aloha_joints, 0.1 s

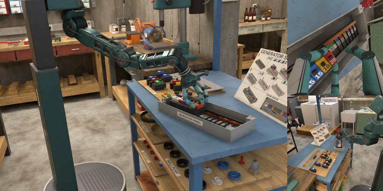R joints 56 57 43 24 -76 74, 471 -568 85, 6 -58 -81, -79 -53 32, 53, tips 0 -32 155, 34 20 153, -29 17 154. Torso joints 602. Base. Camera -309 -1545 576, 42 84 -34, 88 -47 -6
[0.971, 0.998, 0.754, 0.420, -1.321, 1.290, 0.36, 0.000, -0.032, 0.155, 0.034, 0.020, 0.153, -0.029, 0.017, 0.154, 0.602, 0.000, 0.000, 0.000]

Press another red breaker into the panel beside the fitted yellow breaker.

[0.971, 1.000, 0.749, 0.419, -1.319, 1.289, 0.39, 0.000, -0.035, 0.155, 0.037, 0.021, 0.153, -0.030, 0.018, 0.154, 0.602, 0.000, 0.000, 0.000]
